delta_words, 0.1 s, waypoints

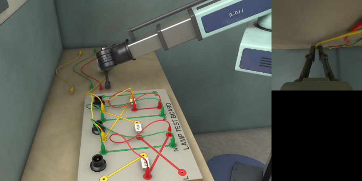R -158 538 1056, -17 57 80, -98 0 -21, 11. Base. Camera 528, -1 53 85, 100 2 0

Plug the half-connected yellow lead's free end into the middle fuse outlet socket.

R right 9 up 34 near 24 tipnear 5 ccw 1 tipright 1 close 11 B500500500
